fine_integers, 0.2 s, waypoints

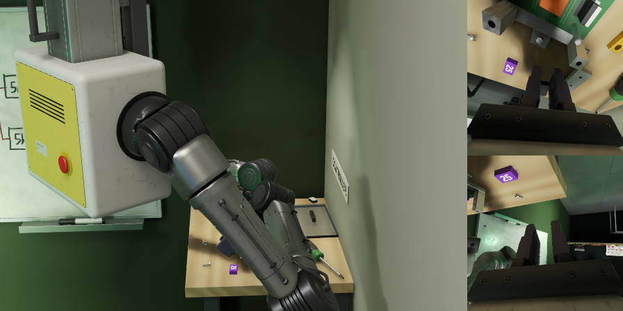R 282 -58 106, -29 59 -76, -79 -59 -16, 20. L 403 -9 52, -12 -8 -99, 92 -38 -8, 15. Base. Camera -624 -1296 884, 56 75 -34, 80 -61 -2
28202,-5792,10603,-23479,10956,7509,2012,40256,-883,5153,26039,17422,-2303,1520,0,0,0

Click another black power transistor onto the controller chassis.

30865,-3435,12311,-22550,10041,4229,2012,38487,532,6727,25726,16527,-6560,940,-14,-2,2
